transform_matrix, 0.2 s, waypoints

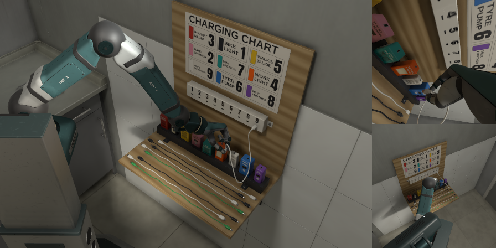R 127 -624 1013, -37 -44 -82, 65 -75 11, 0, tips 17 36 124, 17 58 125, 7 45 63. Base. Camera -811 -488 1989, 74 1 -67, 0 -100 0
matrix: 0.662 0.655 -0.365 0.127 0.500 -0.749 -0.436 -0.624 -0.558 0.106 -0.823 1.013; gripper: 0.000; thumb: 0.017 0.036 0.124; index: 0.017 0.058 0.125; middle: 0.007 0.045 0.063
base: 0.000 0.000 0.000

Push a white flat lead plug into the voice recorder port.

matrix: 0.571 0.730 -0.374 0.161 0.517 -0.675 -0.527 -0.660 -0.637 0.108 -0.763 1.007; thumb: 0.018 0.050 0.119; index: 0.019 0.044 0.120
